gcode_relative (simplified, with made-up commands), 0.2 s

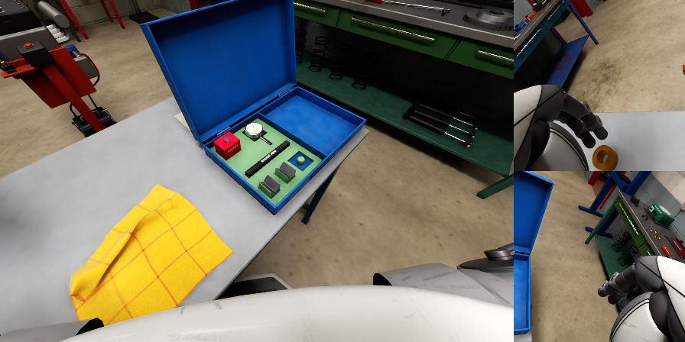R 467 -486 1218, 0 0 -100, 100 0 0, 104, tips 9 -10 133, 25 112 135, 7 113 135, -11 113 131. L 398 581 967, 0 -2 -100, -21 -98 1, 58, tips 13 -14 134, 26 -87 136, 7 -88 136, -11 -44 71. Base. Head -8 54. Camera 125 -10 1272, 58 -8 -81, -14 -99 0

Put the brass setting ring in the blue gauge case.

T2 G91 G1 X-13.5 Y38.2 Z-21.7 A0.4 B-0.4 C8.8 S58.0
